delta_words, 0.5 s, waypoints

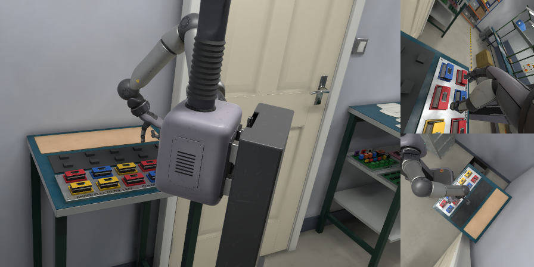R -69 661 1342, 0 100 0, 100 0 -2, 60, tips 13 3 105, 20 75 105, 5 76 105, -9 34 55. Base. Camera 1626, 6 41 91, 99 -13 0

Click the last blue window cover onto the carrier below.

R left 1 up 1 tipaway 0t500500499i500500500m500500500r500500500 B500500500
